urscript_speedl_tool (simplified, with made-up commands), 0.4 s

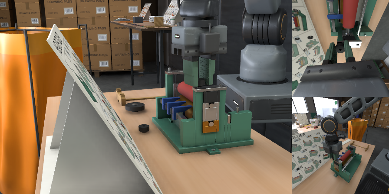R 102 143 687, 0 100 0, 92 0 39, 23. Base. Camera 297, -1 25 97, 100 3 0

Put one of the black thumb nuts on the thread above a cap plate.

speedl(in_tool([0.000, 0.000, 0.000, 0.00, 0.00, 1.60]), a=5)
rq_move(218)
set_base([0.000, 0.000, 0.000])
